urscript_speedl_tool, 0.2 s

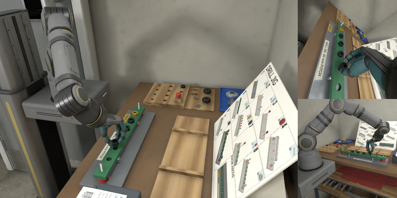R -122 454 575, 2 100 -1, 73 -1 68, 16, tips 13 24 104, 20 53 105, 5 52 105. Base. Camera 534, -2 48 88, 100 4 0

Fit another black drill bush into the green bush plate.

speedl(in_tool([0.006, 0.000, 0.043, 0.00, 0.00, 0.00]), a=5)
rq_move(251)
set_thumb([0.000, 0.000, 0.000])
set_index([0.000, 0.000, 0.000])
set_middle([0.000, 0.000, 0.000])
set_base([0.000, 0.000, 0.00])
